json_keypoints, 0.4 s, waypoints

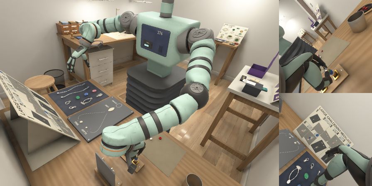R 414 -217 219, 0 0 -100, 100 0 0, 81, tips 13 -10 103, 18 89 104, 3 90 105. L 468 283 54, 0 0 -100, 100 1 0, 2, tips 14 -28 90, 16 -48 91, 6 -37 53. Base. Camera 727 472 582, -63 -52 -57, -69 72 10
{"right": {"points": [413.9, -216.9, 338.8, 363.3, -216.7, 219.0, 463.9, -216.8, 218.7], "thumb": [12.7, -10.3, 103.3], "index": [17.8, 89.0, 104.3], "middle": [3.4, 89.6, 105.3]}, "left": {"points": [468.4, 283.0, 174.4, 479.5, 282.9, 54.4, 457.5, 282.8, 54.4], "thumb": [14.2, -27.9, 89.7], "index": [15.9, -47.8, 91.3], "middle": [5.7, -37.3, 53.3]}, "base": [0.0, 0.0, 0.000]}

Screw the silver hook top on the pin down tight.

{"right": {"points": [414.0, -217.0, 338.8, 363.4, -216.9, 219.0, 464.0, -216.9, 218.7], "thumb": [12.6, -10.3, 103.3]}, "left": {"points": [468.4, 282.7, 174.4, 480.3, 282.9, 54.4, 456.6, 282.3, 54.4], "thumb": [13.7, -26.0, 89.8], "index": [15.7, -49.5, 91.6], "middle": [5.7, -36.7, 53.4]}}
